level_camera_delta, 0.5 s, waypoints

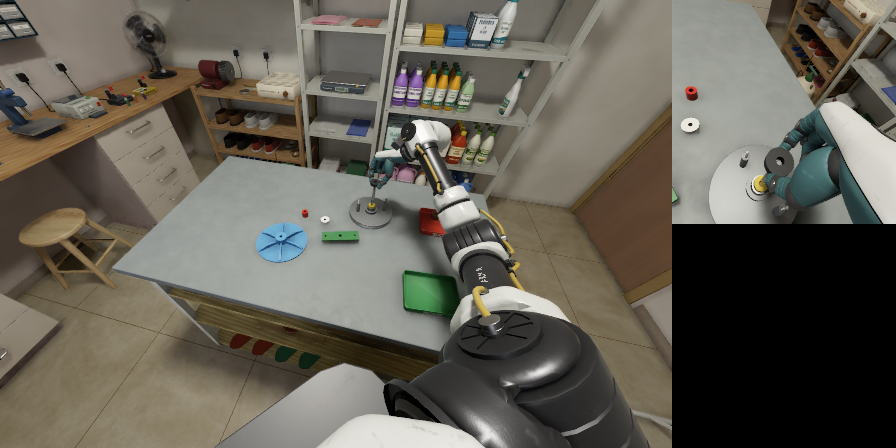R 139 476 645, -25 96 -15, -54 0 84, 13, tips 16 28 124, 16 66 125, 7 45 63, -10 43 56, -22 42 51. Base. Head -33 45. Camera 1460, 1 72 69, 100 -1 0

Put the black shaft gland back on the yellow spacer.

R500516499499500500487t505541480i507459478m500500500r500500500l500500500 B500500500
